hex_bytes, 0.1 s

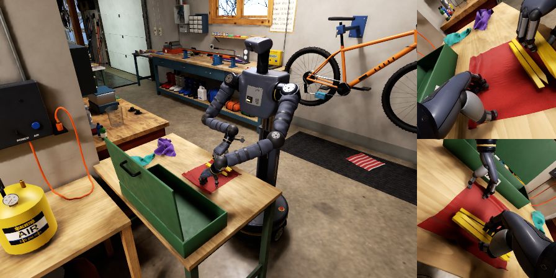R 63 887 1356, -4 100 -3, -75 -5 -66, 21, tips 16 28 124, 21 65 125, 4 63 125, -12 62 122, -28 60 109. L -7 907 1179, 12 99 9, 81 -5 -58, 59, tips 15 -10 124, 21 -83 125, 4 -84 126, -13 -84 122, -28 -87 110. Base. Camera 926, -1 46 89, 100 2 0

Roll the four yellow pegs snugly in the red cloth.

8018427FC7FF8037B0EF48008008008008008008008008008008008008008008008008008008008008005F4800800800800800800800800800800800800800800800800800800
